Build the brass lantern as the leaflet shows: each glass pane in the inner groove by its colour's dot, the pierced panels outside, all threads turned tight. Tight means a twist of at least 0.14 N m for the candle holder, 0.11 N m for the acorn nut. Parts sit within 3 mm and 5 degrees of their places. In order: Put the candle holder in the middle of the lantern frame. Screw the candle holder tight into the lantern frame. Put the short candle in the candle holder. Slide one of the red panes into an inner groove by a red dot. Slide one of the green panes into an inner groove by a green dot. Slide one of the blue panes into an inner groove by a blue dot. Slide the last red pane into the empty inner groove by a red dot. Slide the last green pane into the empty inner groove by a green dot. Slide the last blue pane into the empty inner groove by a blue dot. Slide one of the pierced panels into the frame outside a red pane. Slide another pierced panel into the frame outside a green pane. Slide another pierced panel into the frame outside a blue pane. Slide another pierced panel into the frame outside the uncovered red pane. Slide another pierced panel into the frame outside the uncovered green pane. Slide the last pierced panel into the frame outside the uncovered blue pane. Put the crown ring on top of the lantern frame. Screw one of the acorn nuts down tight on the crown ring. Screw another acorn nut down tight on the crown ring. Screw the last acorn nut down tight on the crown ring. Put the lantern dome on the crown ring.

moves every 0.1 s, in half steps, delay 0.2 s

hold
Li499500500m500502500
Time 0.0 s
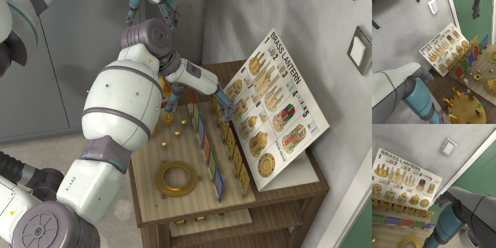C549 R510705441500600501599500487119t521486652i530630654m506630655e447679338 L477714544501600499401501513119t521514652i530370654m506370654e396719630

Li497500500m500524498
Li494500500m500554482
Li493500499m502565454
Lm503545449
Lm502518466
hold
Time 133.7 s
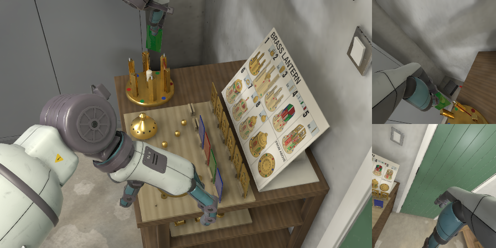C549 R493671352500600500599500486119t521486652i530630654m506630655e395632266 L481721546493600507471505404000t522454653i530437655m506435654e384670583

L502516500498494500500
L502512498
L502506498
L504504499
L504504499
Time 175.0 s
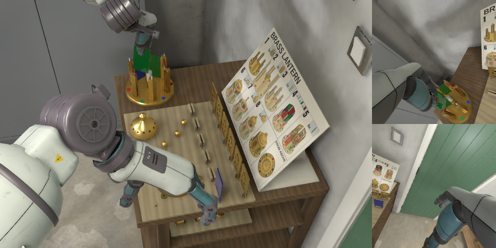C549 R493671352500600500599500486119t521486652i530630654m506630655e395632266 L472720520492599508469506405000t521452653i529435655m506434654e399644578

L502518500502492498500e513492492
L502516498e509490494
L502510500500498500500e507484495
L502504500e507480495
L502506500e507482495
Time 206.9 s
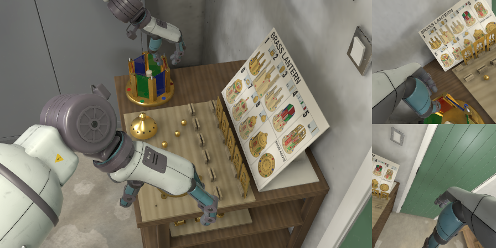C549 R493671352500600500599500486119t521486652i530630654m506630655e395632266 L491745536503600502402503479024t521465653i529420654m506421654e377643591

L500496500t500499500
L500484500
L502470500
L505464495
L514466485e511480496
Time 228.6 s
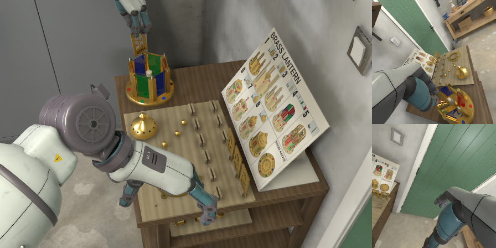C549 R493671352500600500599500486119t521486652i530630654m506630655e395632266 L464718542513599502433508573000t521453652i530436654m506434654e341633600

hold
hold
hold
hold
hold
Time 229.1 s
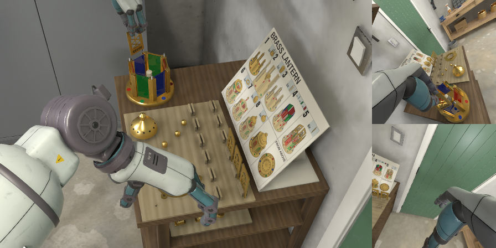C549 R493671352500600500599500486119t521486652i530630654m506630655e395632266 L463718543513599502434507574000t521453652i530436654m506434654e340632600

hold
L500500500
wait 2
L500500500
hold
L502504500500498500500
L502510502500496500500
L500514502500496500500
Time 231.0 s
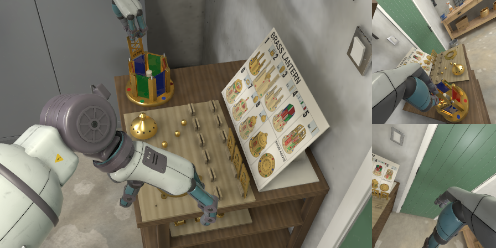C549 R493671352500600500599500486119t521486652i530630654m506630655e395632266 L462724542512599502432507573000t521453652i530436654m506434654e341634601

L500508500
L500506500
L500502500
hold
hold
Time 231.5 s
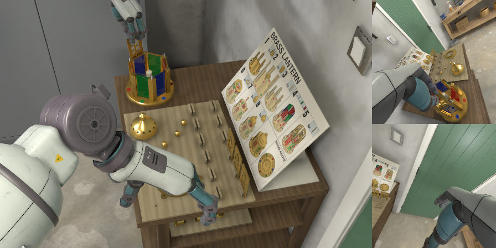C549 R493671352500600500599500486119t521486652i530630654m506630655e395632266 L462725542512599502432507573000t521453652i530436654m506434654e341634600

hold
hold
hold
L500498498
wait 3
L503502504496498503500
L505504505495498505500
L505506503495498505500
L505506505495498505500
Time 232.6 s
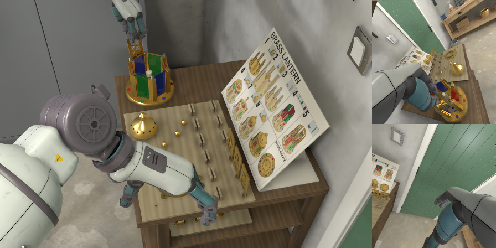C549 R493671352500600500599500486119t521486652i530630654m506630655e395632266 L463726543510599500431507572000t521453652i530436654m506434654e342635600

L507514507493498505500
L509522505493498505500
L507536505495500505500
L505546505497500505500e522512496
L501556504e520514497
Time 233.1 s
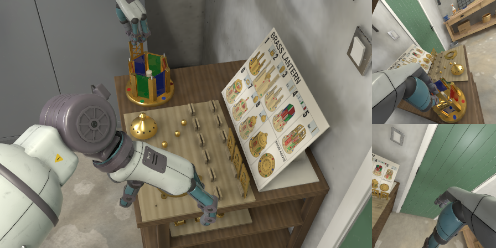C549 R493671352500600500599500486119t521486652i530630654m506630655e395632266 L464731544506600495430508571000t521453652i530436654m506434654e346638600

L500554500e518518497
L498548500e512518498
L500528500e508510499
L500512500
hold
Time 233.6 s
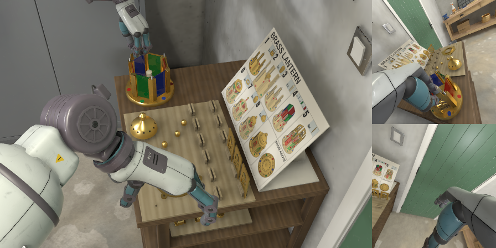C549 R493671352500600500599500486119t521486652i530630654m506630655e395632266 L464744544505600494430508571000t521453652i530436654m506434654e350642599

L500500500
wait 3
Lt502489497i499508497m500503499
Lt499500500i500501500m500501500
Lt500501500i500499500m500499500
hold
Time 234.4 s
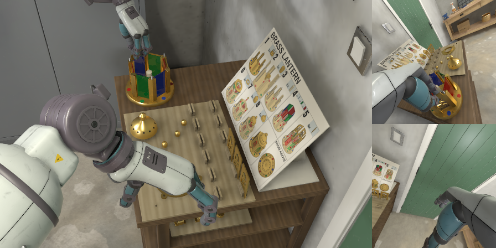C549 R493671352500600500599500486119t521486652i530630654m506630655e395632266 L464744544505600494430508571000t521454653i529435655m506434654e350642599

Lt500500499i500499500m500498500
Li500499500
Lt500504500i500494500m500494500
Lt500509500i500488500m500490500
Lt500509501i500489500m500487500
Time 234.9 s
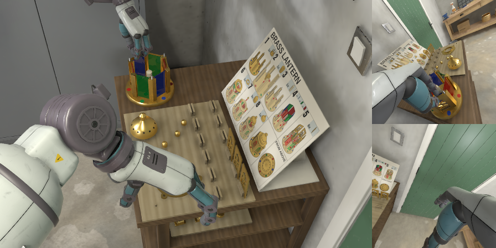C549 R493671352500600500599500486119t521486652i530630654m506630655e395632266 L464744544505600494430508571007t521457653i530430654m506429654e350642599

Lt500505501i500493500m500493501
Lt500501501
hold
hold
hold
L500490500
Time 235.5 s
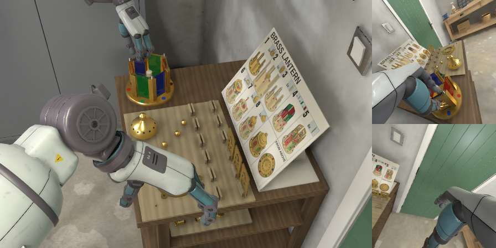C549 R493671352500600500599500486119t521486652i530630654m506630655e395632266 L464745544505600494430508571023t521464654i530421655m506420655e350642599

L500474500
L503464495500498500500
L510466488500496500500
L522476474500492500500
L537488459500486500500e545472490
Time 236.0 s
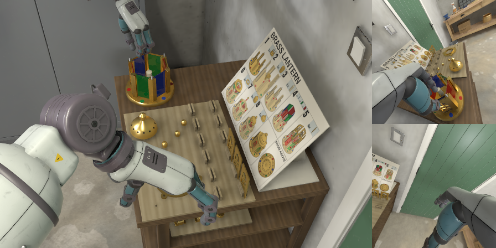C549 R493671352500600500599500486119t521486652i530630654m506630655e395632266 L465738543505600494429508570023t521464654i530421655m506420655e349639599

L549498445500482500500e562474485
L559500433502478500500e575480479
L562502426502476500500e583484473
L564498424500476500500e576504472
L562500426500476500500e565536476
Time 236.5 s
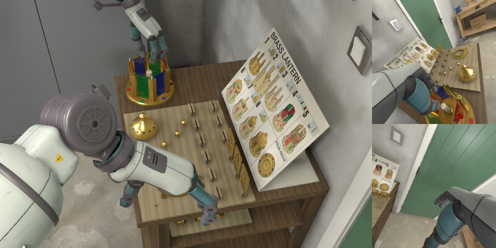C549 R493671352500600500599500486119t521486652i530630654m506630655e395632266 L479737528505600495417507556023t521464654i530421655m506420655e367634595

L564502426502474498500e565548474
L568502423502474498500e573544465
L573498418502474498500e580538458
L573502416502472498500e582540449
L571506417502472500500e584542445
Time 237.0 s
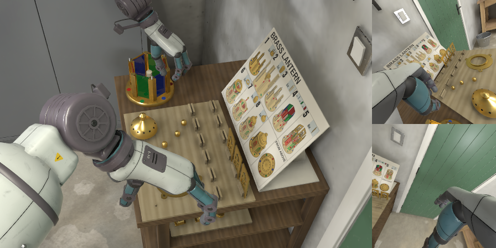C549 R493671353500600500599500486119t521486652i530630654m506630655e395632266 L497736507505600496407506535023t521464654i530421655m506420655e387643586

L573498418502472498500e584534436
L571506419502472498500e585532430
L571502419502472498500e584528422
L571502419502472500500e581526417
L571502419502472500500e579524409
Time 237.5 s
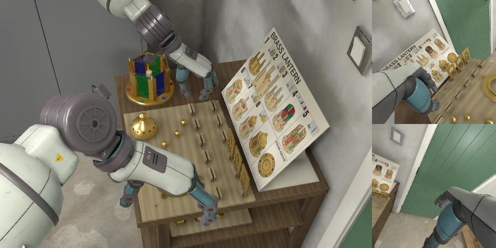C549 R493671352500600500599500486119t521486652i530630654m506630655e395632266 L519738482505600498400505507023t521464654i530421655m506420655e411651568

L569506419502472500500e574522404
L568502423502474498500e568520403
L558502435502478498500e555516411
L546504447502482500500e544514425
L532500464502486498500e529508446
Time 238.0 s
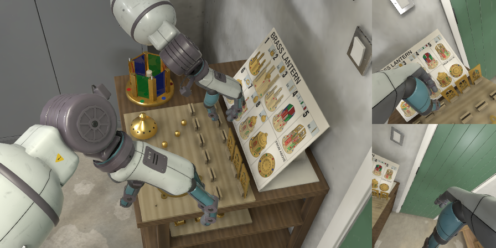C549 R494671352500600500599500486119t521486652i530630654m506630655e395632266 L535738463504600499401504486023t521464654i530421655m506420655e430656543

L519502478502492498500
L510500490
L502502498500498500500
hold
hold
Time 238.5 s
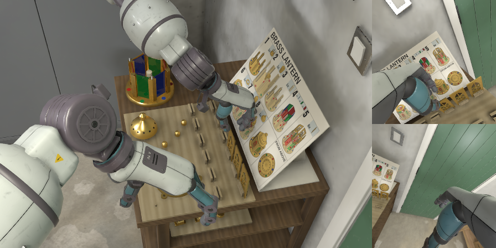C549 R493671352500600500599500486119t521486652i530630654m506630655e395632266 L540739458504600500402504478023t521464654i530421655m506420655e434658534

hold
hold
L500514500
L500528498
L500538498500502500500
L500540500
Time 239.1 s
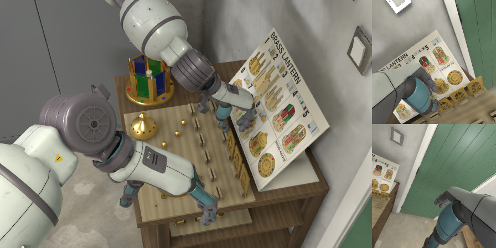C549 R493671352500600500599500486119t521486652i530630654m506630655e395632266 L540743457504600500402504479023t521464654i530421655m506420655e434660534

L500534500e499514494
L500522500
L500508500
L498506500
hold
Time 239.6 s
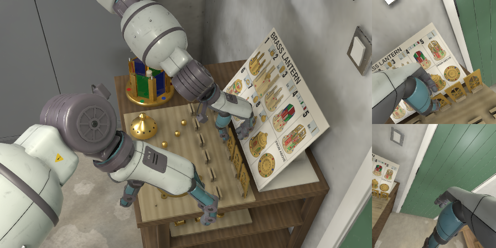C549 R493671352500600500599500486119t521486652i530630654m506630655e395632266 L540749457504600500402504479023t521464654i530421655m506420655e434663532

hold
Lt500494500i500503500m500504500
Lt500493500i500505500m500505500
Lt500493500i500505500m500506500
Lt500493500i500505500m500506500
Lt500494500i500505500m500506500
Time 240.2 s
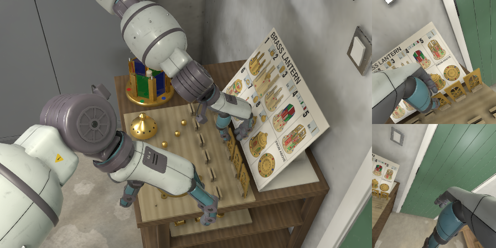C549 R493671352500600500599500486119t521486652i530630654m506630655e395632266 L540749458504600500402504479010t521457654i530426655m506426655e434663532

Lt500494500i500505500m500506500
Lt500495500i500505500m500506500
Lt500499499i500506500m500501499
Lt501492497i500503498m500502498
Lt502482494i500507496m500505497
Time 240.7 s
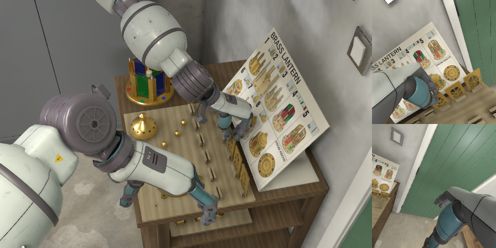C549 R493671352500600500599500486119t521486652i530630654m506630655e395632266 L540749458504600500402504479000t521452654i530432655m506432655e434663532

Lt503474491i499512495m501508497
Lt503474490i499515494m501509496
Lt502476491
hold
hold
L500484500
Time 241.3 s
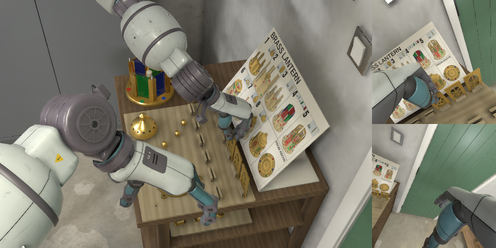C549 R493671352500600500599500486119t521486652i530630654m506630655e395632266 L540749458504600500402504479000t521449654i529432655m506432655e434663532

L500464500
L500446500
L498436500e502462512
L498422500e502450512
L496416503e498450514
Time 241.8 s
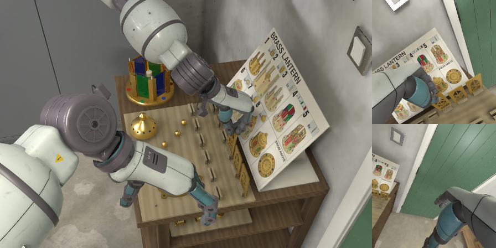C549 R493671352500600500599500486119t521486652i530630654m506630655e395632266 L540739458505600500402505479000t521449654i529432655m506432655e434658535

L484426513500500500500e491458528
L469444530e480468546
L451466547498500500500e466480563
L437480560e453486577
L425492570496500501500e442492585
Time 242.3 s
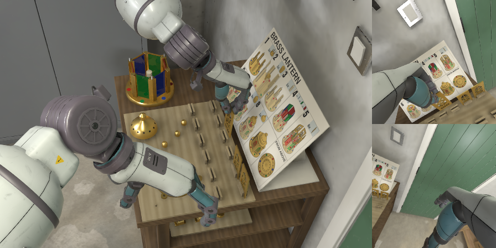C549 R494671352500600500599500486119t521486652i530630654m506630655e395632266 L532721465506600500402505479000t521449654i529432655m506432655e429648545

L420496575e432492589
L420492577498502500500e426492586
L418494575496502501500e419492583
L416494576e415494580
L418494577496500501500e412494574
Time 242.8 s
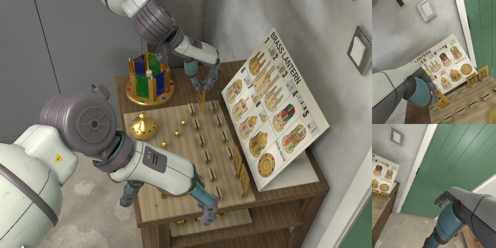C549 R493671352500600500599500486119t521486652i530630654m506630655e395632266 L510719485507600497402506480000t521449654i529432655m506432655e410646569

L418494577e407494571
L418494577e402492566
L418494575496500501500e397492561
L416496576e390494558
L416500578496500503500e385496553
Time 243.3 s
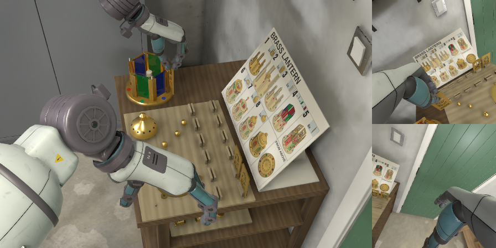C549 R493671352500600500599500486119t521486652i530630654m506630655e395632266 L489717504508600494402507480000t521449654i529432655m506432655e384644587

L418500577496500501500e382494545
L422500575e381494537
L425502568498502500500e385498528
L437498558498502500500e400494522
L449504545
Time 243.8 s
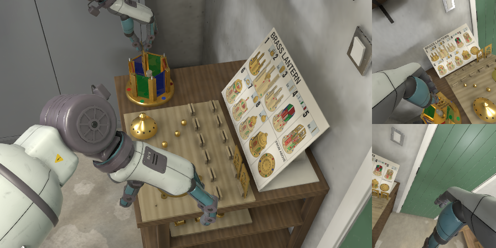C549 R493671352500600500599500486119t521486652i530630654m506630655e395632266 L465717525509599492402507480000t521449654i529432655m506432655e351643599

L469502530498500502500
L485502517
L493504507
hold
hold
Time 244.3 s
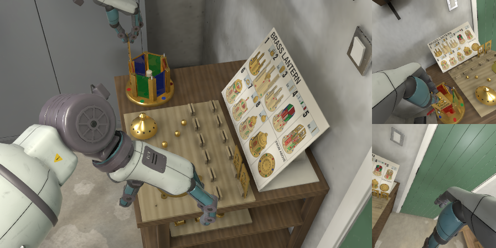C549 R493671352500600500599500486119t521486652i530630654m506630655e395632266 L459718531508599491402506480000t521449654i529432655m506432655e339643601

hold
L500508498500500498500
L499516496501500496500
L498518498
L500514500
L500510502
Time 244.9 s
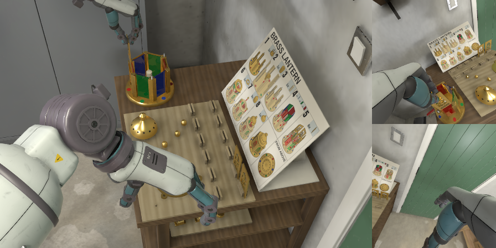C549 R493671352500600500599500486119t521486652i530630654m506630655e395632266 L459720531510599492402508480000t521449654i529432655m506432655e339645601

L498506502
L498504502
L498504502
L499504504
L501504504
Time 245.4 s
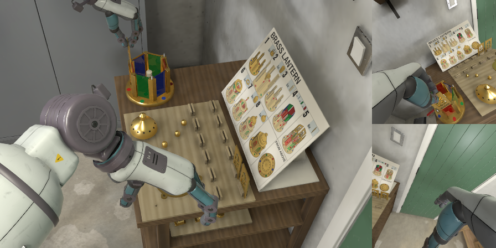C549 R493671352500600500599500486119t521486652i530630654m506630655e395632266 L459723531510599492402508480000t521449654i529432655m506432655e338645601

L501506504
L499506504
L498508502
L500508502
hold
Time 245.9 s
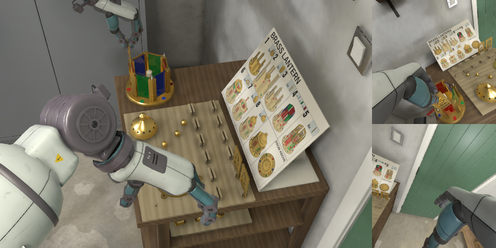C549 R493671352500600500599500486119t521486652i530630654m506630655e395632266 L459725532510599492402508480000t521449654i529432655m506432655e338646601

hold
L500500500
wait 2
L500502498504500499500
L501504496506500499500
L501504494506500501500
